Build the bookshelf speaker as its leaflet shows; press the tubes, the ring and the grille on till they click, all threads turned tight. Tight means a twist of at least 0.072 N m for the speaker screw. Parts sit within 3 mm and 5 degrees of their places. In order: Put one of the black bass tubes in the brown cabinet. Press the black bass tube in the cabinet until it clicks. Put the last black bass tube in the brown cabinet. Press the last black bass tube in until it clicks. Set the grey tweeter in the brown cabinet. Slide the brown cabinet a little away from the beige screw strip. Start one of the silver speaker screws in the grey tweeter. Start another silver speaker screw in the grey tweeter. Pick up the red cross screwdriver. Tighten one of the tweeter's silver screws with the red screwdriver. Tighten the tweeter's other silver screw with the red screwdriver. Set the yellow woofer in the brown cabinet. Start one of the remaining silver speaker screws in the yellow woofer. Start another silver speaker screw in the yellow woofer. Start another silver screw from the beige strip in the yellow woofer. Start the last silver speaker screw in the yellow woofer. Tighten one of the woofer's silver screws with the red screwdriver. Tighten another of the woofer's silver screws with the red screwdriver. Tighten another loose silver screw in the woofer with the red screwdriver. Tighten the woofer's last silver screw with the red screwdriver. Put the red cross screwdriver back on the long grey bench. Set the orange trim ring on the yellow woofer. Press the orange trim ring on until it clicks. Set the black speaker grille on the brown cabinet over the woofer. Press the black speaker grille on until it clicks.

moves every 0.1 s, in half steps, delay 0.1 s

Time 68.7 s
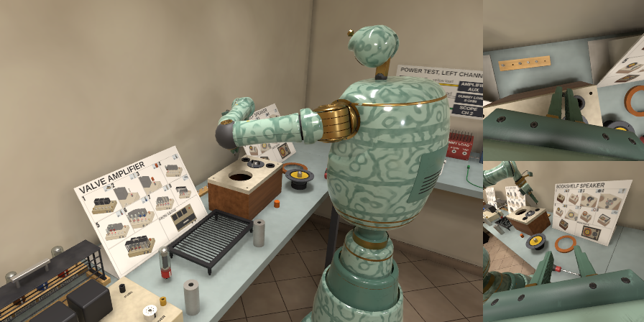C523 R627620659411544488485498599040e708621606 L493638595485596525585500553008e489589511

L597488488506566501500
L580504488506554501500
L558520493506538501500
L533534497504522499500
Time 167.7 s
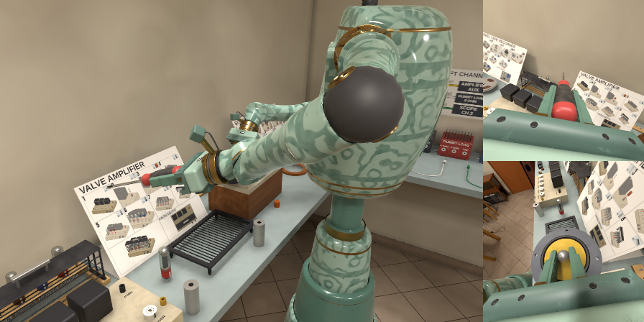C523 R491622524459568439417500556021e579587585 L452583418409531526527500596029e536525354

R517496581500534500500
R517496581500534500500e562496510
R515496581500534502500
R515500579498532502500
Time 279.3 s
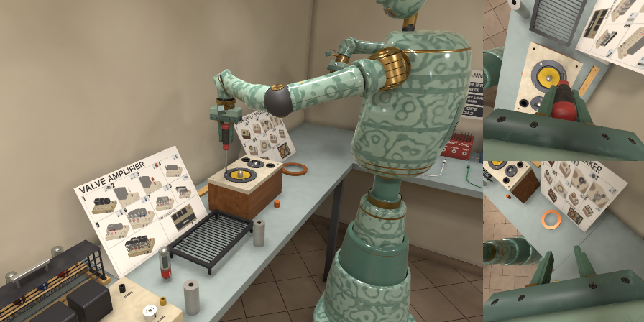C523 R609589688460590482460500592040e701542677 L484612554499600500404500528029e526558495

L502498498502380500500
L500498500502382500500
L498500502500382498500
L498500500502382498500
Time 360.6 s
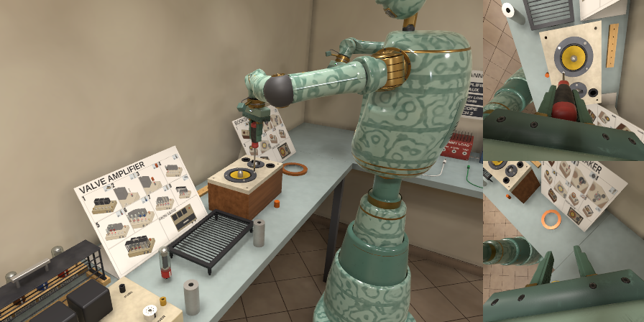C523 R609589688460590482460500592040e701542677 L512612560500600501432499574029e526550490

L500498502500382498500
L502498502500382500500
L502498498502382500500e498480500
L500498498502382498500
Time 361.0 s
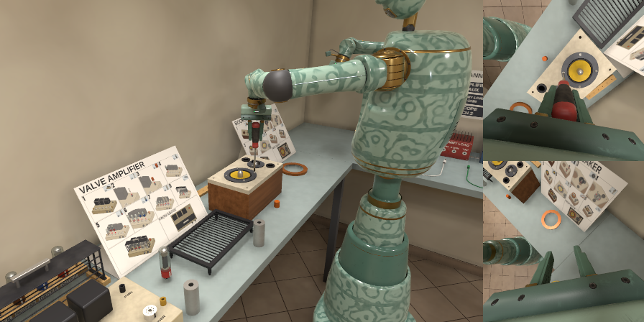C523 R609589688460590482460500592040e701542677 L512613561500600500400500493029e525546491

L500498500502382498500
L500500502500382500500
L500500502500382500500
L502498500502384500500
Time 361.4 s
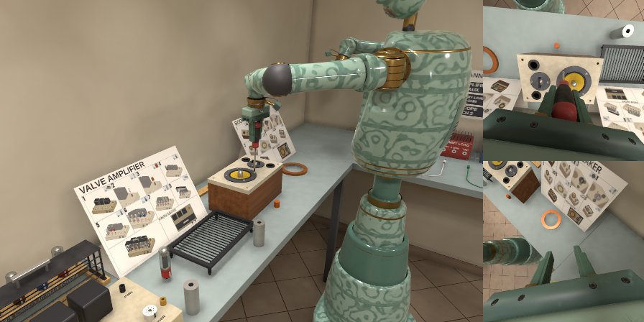C523 R609589688460590482460500592040e701542677 L512613561500600500442500418029e525543491

L502498498502396500500
L498498500500414498500
L498498500500448498500
hold
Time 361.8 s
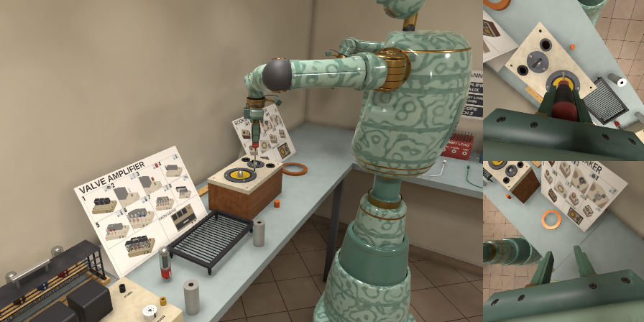C523 R609589688460590482460500592040e701542677 L512612561501600500509500400029e524540492

hold
L502498498500500502500
hold
hold
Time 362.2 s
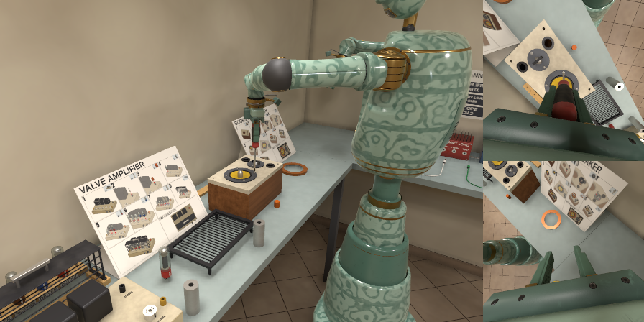C523 R609589688460590482460500592040e701542677 L512612561500600500513500401029e524539492

L502506502
L502512502500506500500
L502508500500542500500
L502502498500582500500
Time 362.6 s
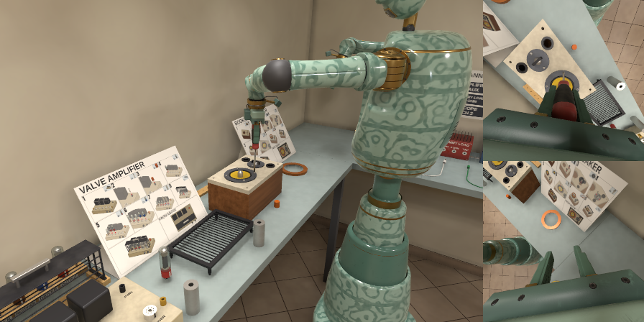C523 R609589688460590482460500592040e701542677 L512614561500600500507500400029e524540492

L500502498500604498500e500510500
L500502500498614498500
L502502500498618500500
L502502498500620500500
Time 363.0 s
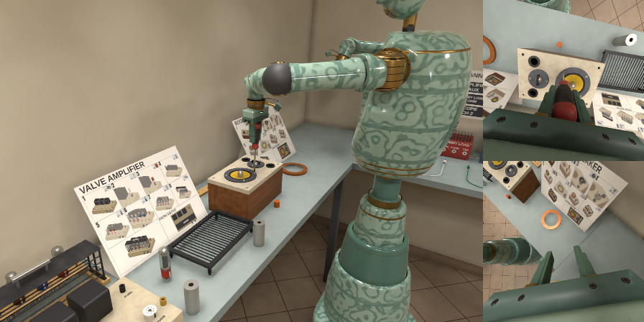C523 R609589688460590482460500592040e701542677 L512614561500600500435500424029e524542492

L502502498500620500500
L500502498500620500500
L500502500498620500500
L500502500498620500500
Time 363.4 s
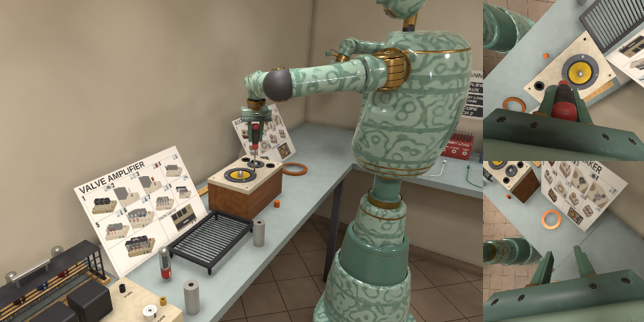C523 R609589688460590482460500592040e701542677 L512614561500600501400500504029e525546491

L501502496500618502500
L502502498500620502500
L498502500498620500500
L498502500498620500500
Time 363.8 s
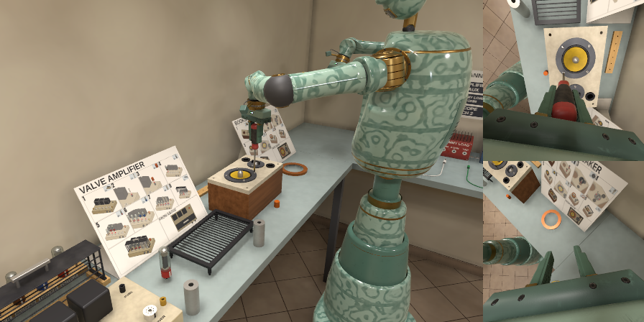C523 R609589688460590482460500592040e701542677 L512614561500600500440500580029e526550490

L500502498500618502500
L500502498500618502500
L500502498500618502500
L500502500500618502500e502510502
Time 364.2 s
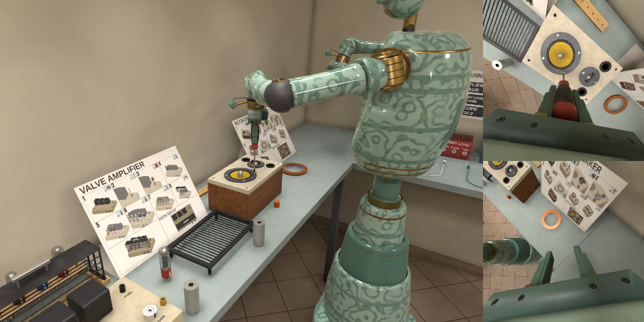C523 R609589688460590482460500592040e701542677 L512614561501600500525500597029e526553490

L500502500500618502500
L500502500500616502500
L500502500500606502500
L498502500500588500500
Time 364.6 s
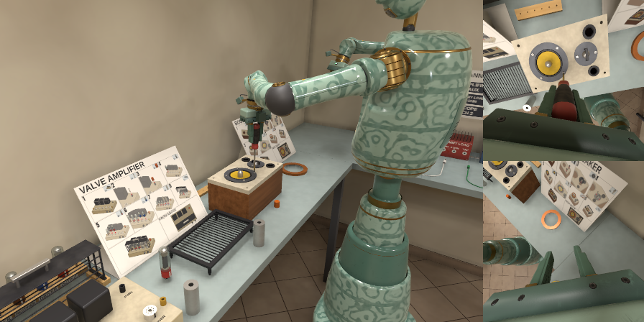C523 R609589688460590482460500592040e701542677 L512614561500600500590500544029e527556490

L498496502500552500500
L498490502500510500500
L502488502500460502500
L504494497502420502500
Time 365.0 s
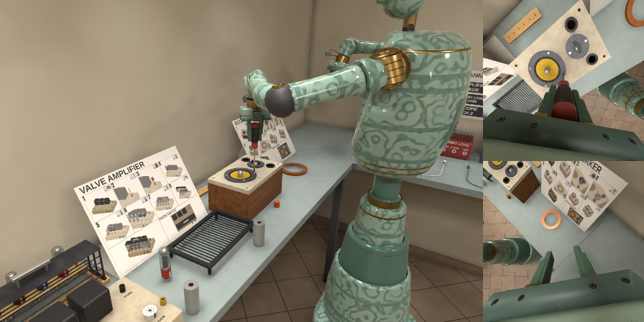C523 R609589688460590482460500592040e701542677 L511613561501600500598499519029e527557491

L501498496502396500500
L500500498500386498500
L498498500500382498500
L500498500500382500500
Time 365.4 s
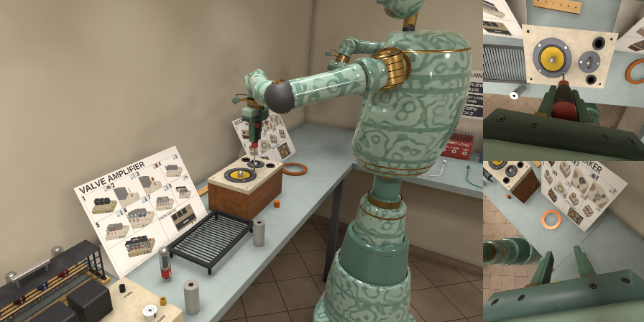C523 R609589688460590482460500592040e701542677 L511613561500600500556500583029e526554490

L502498500500382500500
L502498500500382500500
L502498498502382500500
L502498498502382500500
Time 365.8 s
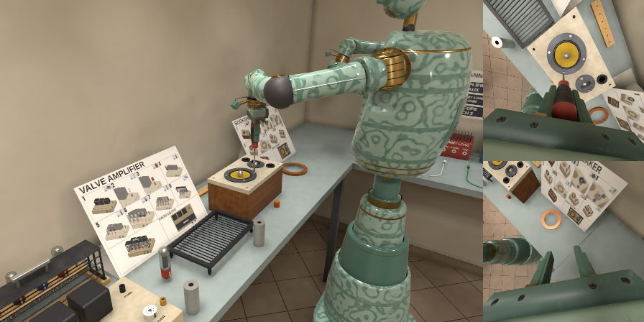C523 R609589688460590482460500592040e701542677 L512613561500600500471500596029e526551491

L502500498502382498500
L500500500500382498500
L500498500500382498500
L502498502500382500500e497476505
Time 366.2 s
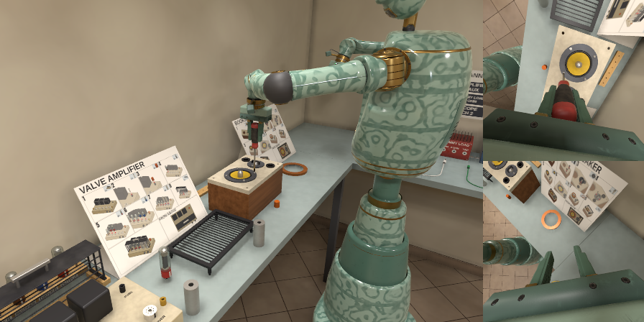C523 R609589688460590482460500592040e701542677 L512613561500600500407500537029e525548490

L502498500500384500500
L502498500502382500500
L500500500502382498500
L500498500500382498500
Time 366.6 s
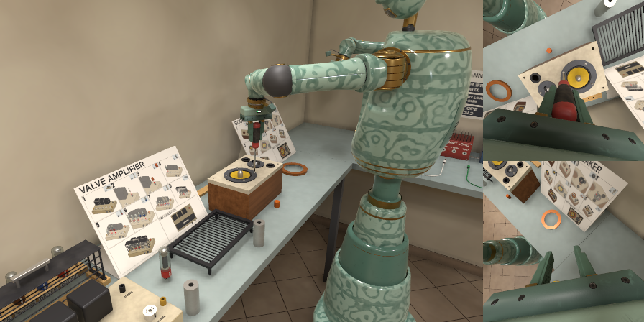C523 R609589688460590482460500592040e701542677 L512613561500600500412500452029e525543491

L500498500500380498500
L500498500500384500500
L500498498502396500500
L500498498502412500500
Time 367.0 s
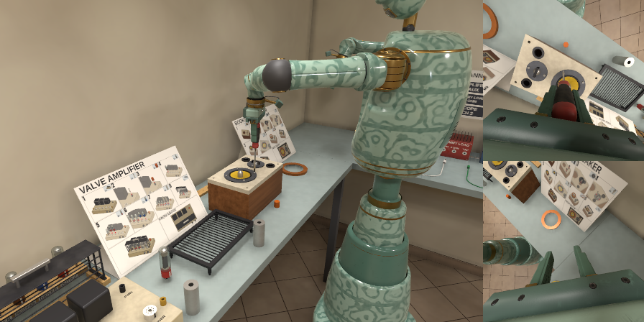C523 R609589688460590482460500592040e701542677 L512613561500600500481500402029e524540492

L500500500500448500500
hold
L502498500500498500500
hold
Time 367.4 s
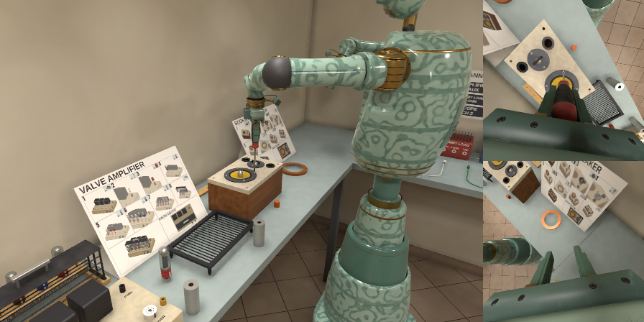C523 R609589688460590482460500592040e701542677 L512613561500600500513500401029e524538493

L500500498
L500506498
L500510500500506500500
L500508500500538500500
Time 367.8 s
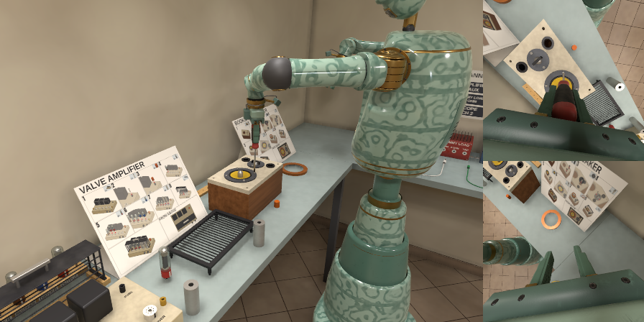C523 R609589688460590482460500592040e701542677 L512614561500600500512500401029e524539492

L502504500500574500500
L504504497500600502500
L504504497500612502500
L502504500498608500500
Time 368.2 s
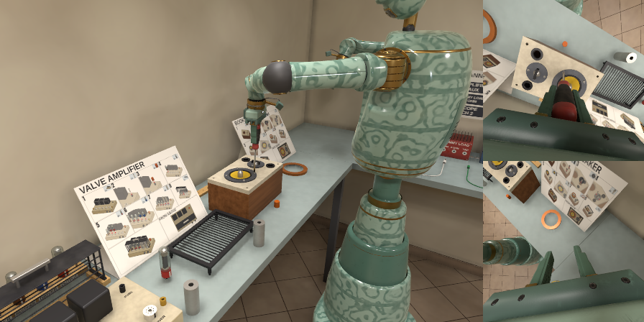C523 R609589688460590482460500592040e701542677 L512614561500600501456501410029e524541492

L502504500498598500500
L502504500498580500500
L502504498500564500500
L500504498500556498500
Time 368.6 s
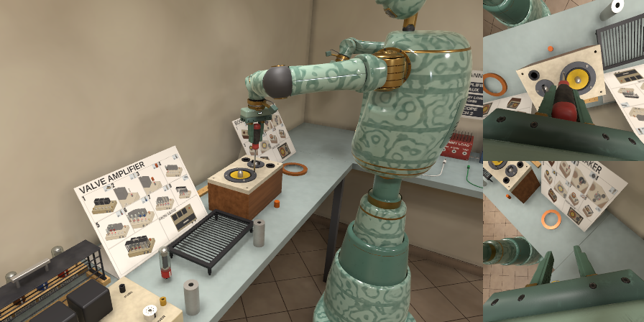C523 R609589688460590482460500592040e701542677 L512614561499600500410500457029e525544491

L500504498500554498500
L502504500498554500500e500500500
L502504500498554500500
L502504500498554500500
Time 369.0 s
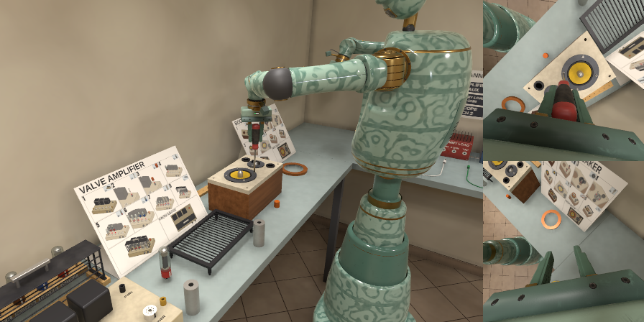C523 R609589688460590482460500592040e701542677 L512614561500600501400500495029e525545491

L502504498500554500500
L502504498500554500500
L502504498500554500500
L502504500498554500500
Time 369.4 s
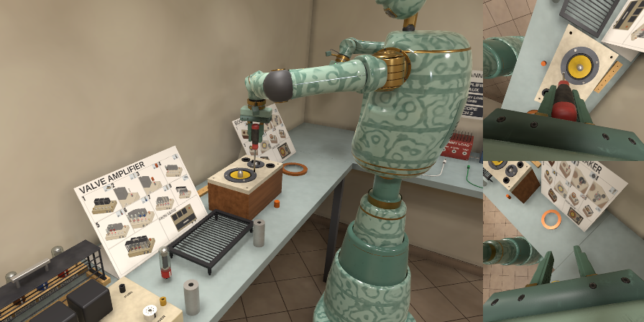C523 R609589688460590482460500592040e701542677 L512614561500600501406500535029e525547491

L502504500498554500500
L500504498500554500500
L500504498500554500500
L500504498500554500500
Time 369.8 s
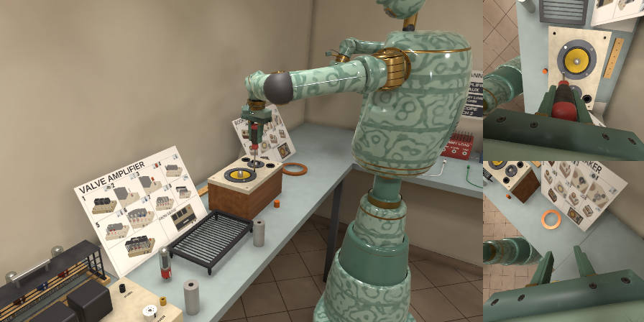C523 R609589688460590482460500592040e701542677 L512614561500600501427499568029e525548490

L500504500498554500500
L500504500498554500500
L500504498500552500500
L500500500500498500500
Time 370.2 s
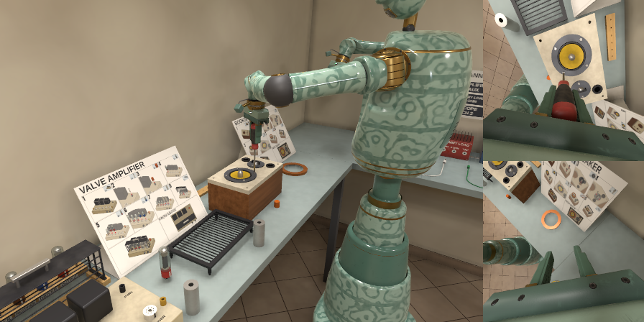C523 R609589688460590482460500592040e701542677 L512614561500600500458500591029e525550491

hold
hold
hold
hold
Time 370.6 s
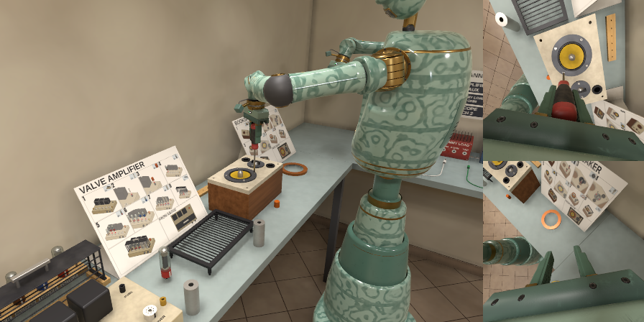C523 R609589688460590482460500592040e701542677 L512614561500600500453500588029e525550491

R487496480505490503500 L502474502
R471494458507478509500 L505448505504504499500
R463492447510472513500 L515446516514512500500
R461492443510470513500 L528458534524520498500
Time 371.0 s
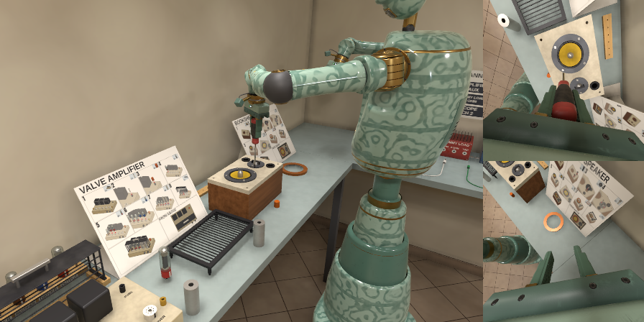C523 R605588683458589481451495587040e699543678 L512607562500600503455498589029e525547490

R461494441512470512500 L546478560536530500500
R459496442512470514503 L559494580549540503500
R459498444512470514500 L564502585557544505500
R461498443512472514500 L564502585560544509500
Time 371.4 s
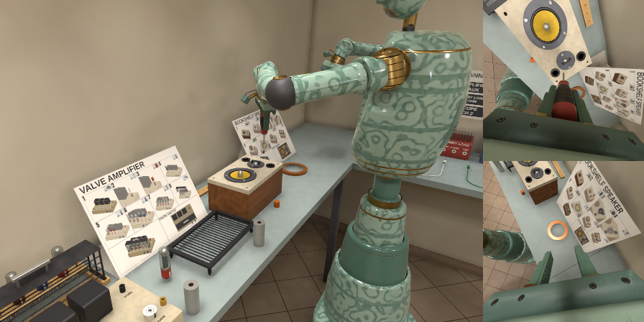C523 R596587670454586479433482572043e694547679 L523604576504595532478470593029e526551487

R461500441512472514500 L564498587559542515500
R461502441512470514500 L568498587560538521500
R459504444512470514500 L568500585563534525500
R459506444513472516500 L567496583563532527500
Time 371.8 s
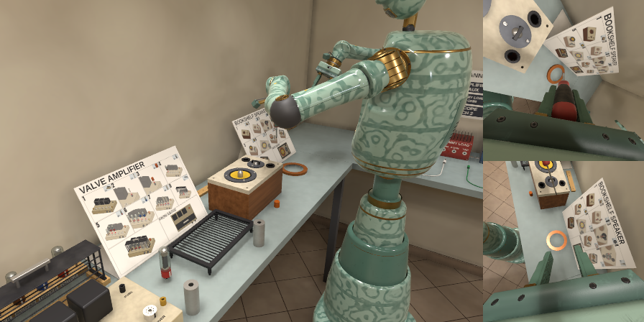C523 R587587657450584477422468554043e686552681 L537604595508573567511432573029e530564486

R461508441515474516500 L565494581561528531500
R461510441514472514500 L565494581562524533500
R461510443515472516500 L563494579562520535500
R461512445515474516500 L562496573562514535500
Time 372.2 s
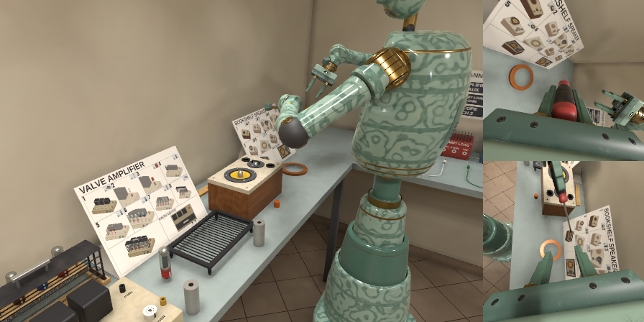C523 R577589645446580475417454532043e676558682 L550603612511539591540414532029e537580490

R466510451512478514500 L554498558551508531500
R473508460510482511500 L541498540536504523500
R484504476505490505500 L523498521518502513500
R495500493502496502500 L507498507
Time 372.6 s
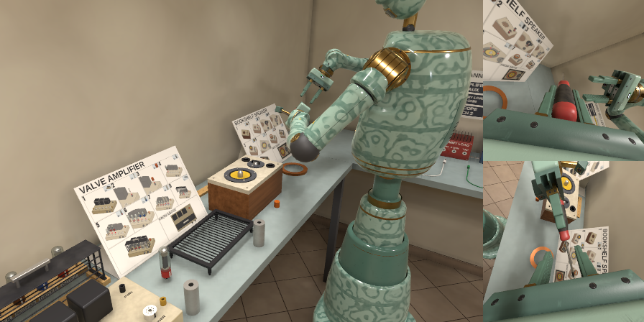C523 R571591635443578473418445515043e667563681 L560603624512510599558419501029e547595497

L502502500502500500500
L502502500
hold
R500502498
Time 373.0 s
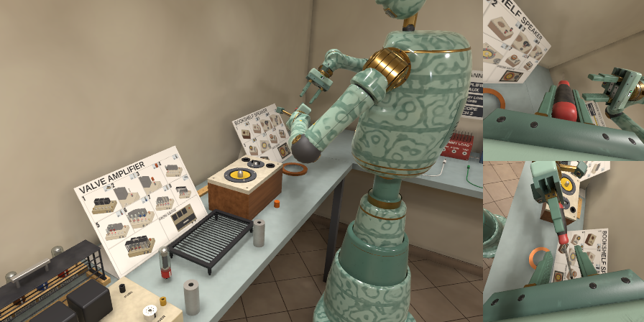C523 R570591635443578473418444514043e666563681 L561603624512508599559419500029e549596498

R487516492
R473532484500502502500
R467542481
R467542483
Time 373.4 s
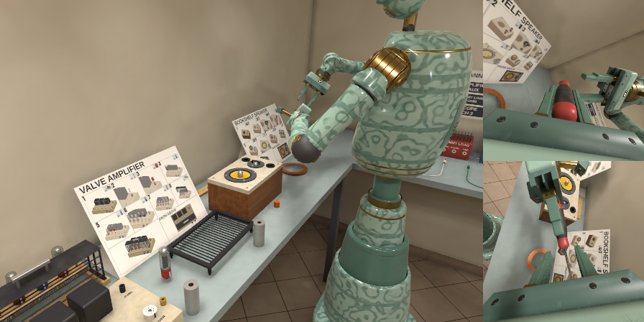C523 R566596632442577473418444514043e663565680 L561603624512509599559419500029e549596498

R471538484
R478530487500500500500
R487518494
hold
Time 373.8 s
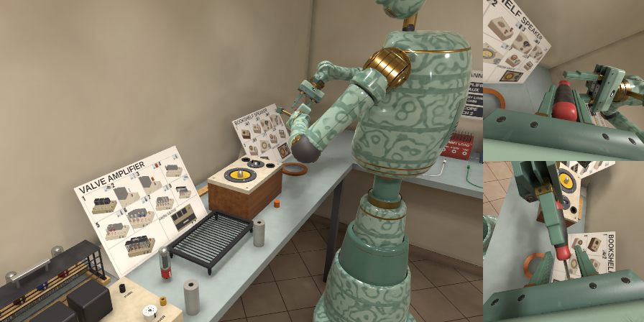C523 R561604629443577473418444514043e657571677 L561603624512509599559419500029e549596498

R502500500
R502500500500500500460
R500500500500500500460
R500498498500500500460
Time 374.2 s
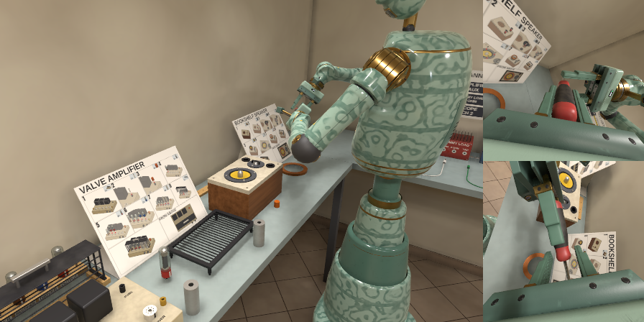C523 R560604630442577473418444514029e657571676 L561603624512509599559419500029e549596498

R502498498500500500490
R502498498500500500490
R502498500500500500490
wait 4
L500500500500500500519
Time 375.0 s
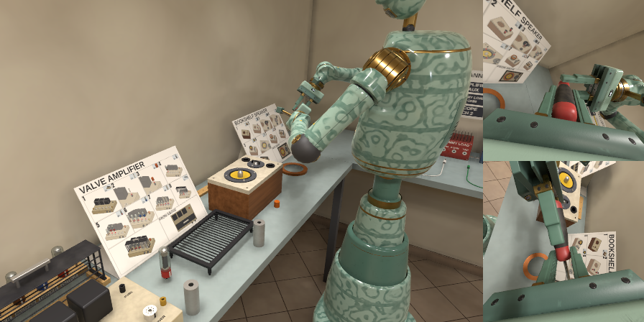C523 R560604630443577473418444514026e657571676 L561603624512508599559419500029e549596498

hold
hold
hold
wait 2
L497496470
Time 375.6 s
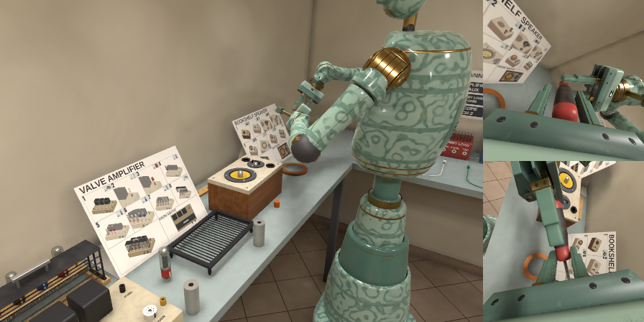C523 R560604630443577473418444514026e657571676 L561603624512508599559419500048e548596498

L492494438
L489492419
L491490416
L493492430
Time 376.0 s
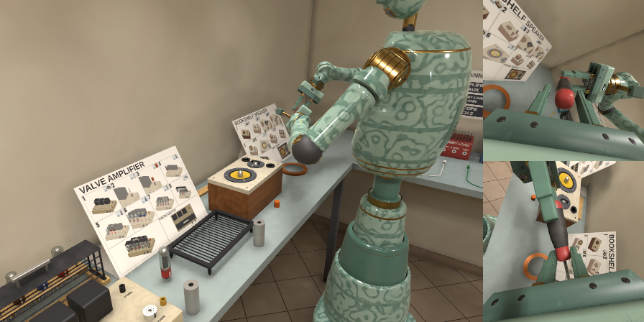C523 R560604630443577473418444514026e657571676 L559602613512509599559419500048e548592487

R500500500 L494494450
L498498474
hold
hold
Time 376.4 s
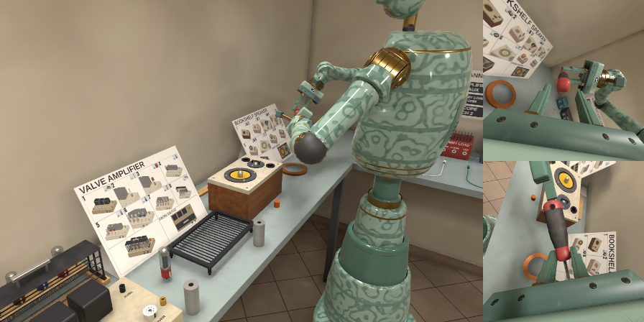C523 R560604629443577473418444514026e657571676 L558601602512509599559419500048e547587476

hold
R515518504497500496500 L483498480495494505500
R531542507496502490500 L463498457490486512500
R546562509496502484500 L447500435484478517500
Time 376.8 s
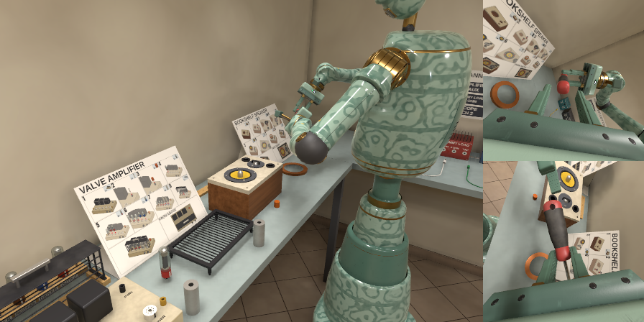C523 R562607630444578472417446515026e658572676 L555601599509511599561421504048e548586475

R554574510495502481500 L435502423479474521500e540486429
R557580513495504479500 L429506418477472522500
R559584515497504478500 L426508416477472522500
R559584515497504478500 L428510414475474522500
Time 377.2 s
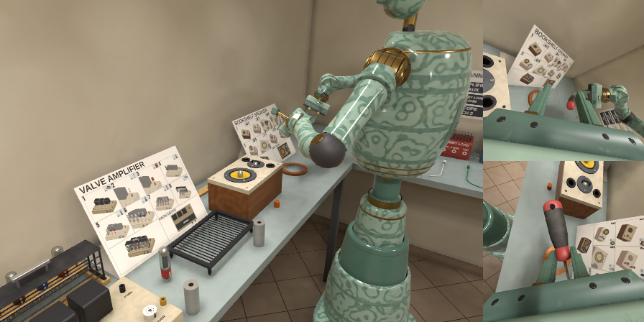C523 R574624633455584470411459519026e665574676 L541602583488526596569433527048e555582460

R561584513497504478500 L428512412473474522500
R561584513497504478500 L428516412473474520500
R559584513497502480500 L428518412473474520500
R559584513497504478500 L428520412471474521500e515456467
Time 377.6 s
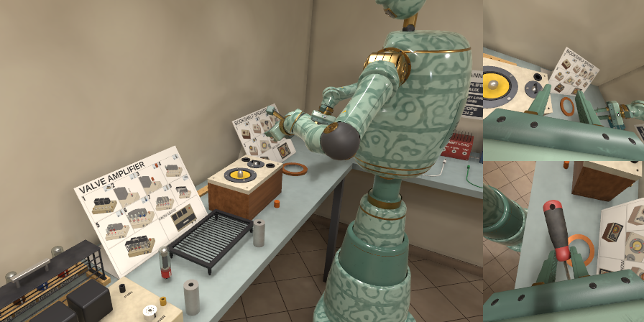C523 R587643635469590469406475522026e671576675 L526604564466541585571452552048e559572448

R559582515499504478500 L428522412471476519500e512458474
R559582515499504478500 L429526410471476519500
R559582513499504480500 L429528410468476517500
R552582512499504482500 L432528411468478515500
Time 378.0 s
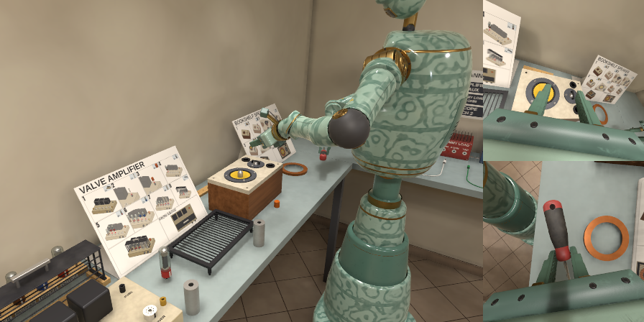C523 R600661639483593468404491525026e674580672 L510609545446551567566476571048e561562442

R542580512500504486500 L436528415470478515500
R525566506500502490500 L449524431476482512500
R512546502 L464516451483488507500
R504524501 L482510472490494504500
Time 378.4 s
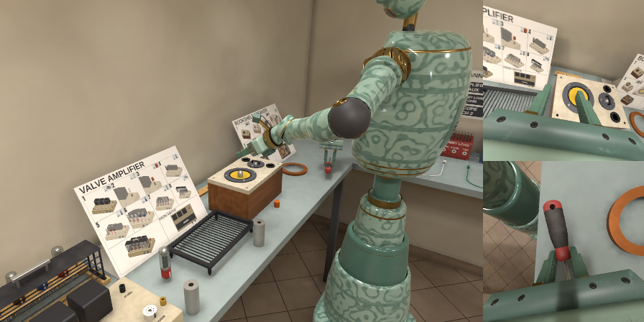C523 R608677640491594467404500527026e673585669 L498614529433556548557497582048e560555441

hold
L502500498498498500500
hold
R500498500
